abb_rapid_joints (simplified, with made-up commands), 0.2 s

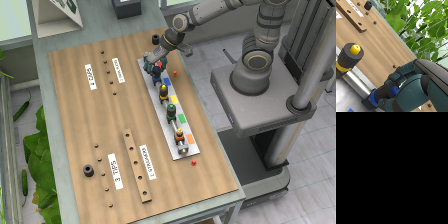R joints 26 -9 0 138 45 24 -65, 394 -97 95, -1 0 -100, 100 3 -1, 22, tips 12 20 104, 20 54 105, 5 56 106. Torso joints 510. Base. Camera 625 767 1135, -17 -54 -82, -95 30 0
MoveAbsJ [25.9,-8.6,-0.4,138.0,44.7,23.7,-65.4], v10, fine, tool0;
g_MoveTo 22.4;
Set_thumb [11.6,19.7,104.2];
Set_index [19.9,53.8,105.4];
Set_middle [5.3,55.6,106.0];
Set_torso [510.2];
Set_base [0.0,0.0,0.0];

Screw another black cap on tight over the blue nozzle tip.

MoveAbsJ [45.6,-13.7,26.3,141.7,19.8,14.2,-15.5], v600, fine, tool0;
g_MoveTo 7.3;
Set_thumb [13.8,33.1,101.3];
Set_index [18.5,45.7,102.7];
Set_middle [4.8,45.1,101.8];
